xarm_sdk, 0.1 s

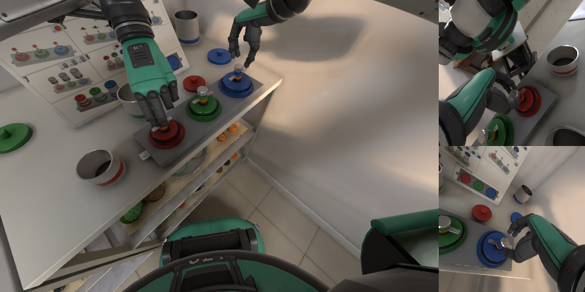R 587 -138 118, 6 3 -100, 90 43 7, 35, tips 15 22 124, 24 71 125, 7 72 125, -10 40 66, -22 39 59. L 419 83 93, -7 -2 -100, 97 25 -8, 19, tips 15 -29 124, 24 -64 125, 6 -63 125, -10 -41 57, -22 -42 51. Base. Camera 183 -12 350, 48 -10 -87, -14 -99 4
right.set_servo_cartesian([587.4, -138.4, 117.9, 176.1, -0.1, 115.7])
right.set_gripper_position(309)
right.move_thumb(14.5, 21.6, 124.4)
right.move_index(24.2, 71.3, 125.4)
right.move_middle(6.8, 71.6, 124.8)
right.move_ring(-10.0, 40.1, 65.9)
right.move_little(-21.6, 39.1, 59.3)
left.set_servo_cartesian([418.9, 83.4, 93.0, -175.7, 0.3, 104.4])
left.set_gripper_position(172)
left.move_thumb(15.4, -28.9, 123.9)
left.move_index(23.6, -63.9, 124.7)
left.move_middle(5.8, -62.9, 124.9)
left.move_ring(-9.8, -41.2, 56.5)
left.move_little(-21.8, -41.5, 51.1)
base.move(0.0, 0.0, 0.0)

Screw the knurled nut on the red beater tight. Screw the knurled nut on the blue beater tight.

right.set_servo_cartesian([587.6, -138.4, 117.7, 176.0, -0.1, 115.7])
right.set_gripper_position(312)
right.move_thumb(14.6, 21.7, 124.4)
right.move_index(24.6, 71.8, 125.4)
right.move_middle(6.8, 71.5, 124.8)
right.move_ring(-10.0, 40.0, 65.9)
right.move_little(-21.4, 38.6, 58.9)
left.set_servo_cartesian([418.3, 84.6, 92.4, -175.7, 0.3, 104.9])
left.set_gripper_position(182)
left.move_thumb(15.4, -27.9, 123.9)
left.move_index(23.5, -64.8, 124.7)
left.move_middle(5.8, -63.9, 124.9)
left.move_ring(-9.9, -40.7, 57.3)
left.move_little(-21.1, -40.8, 51.7)
base.move(0.1, -0.1, 0.0)
